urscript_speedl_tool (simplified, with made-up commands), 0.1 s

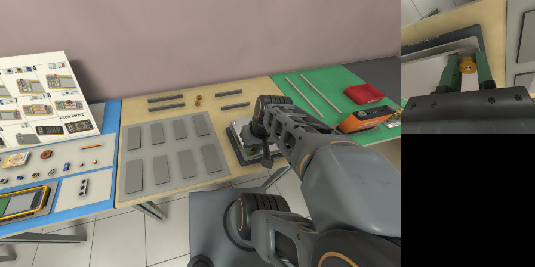R 178 466 272, 0 100 0, -99 0 -15, 26. Base. Head -4 54. Camera 548, 0 81 58, 100 0 0

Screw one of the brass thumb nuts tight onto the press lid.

speedl(in_tool([0.000, 0.000, 0.000, 0.00, 0.00, -0.30]), a=5)
rq_move(142)
set_base([0.000, 0.000, 0.00])
set_head([0.00, 0.00])
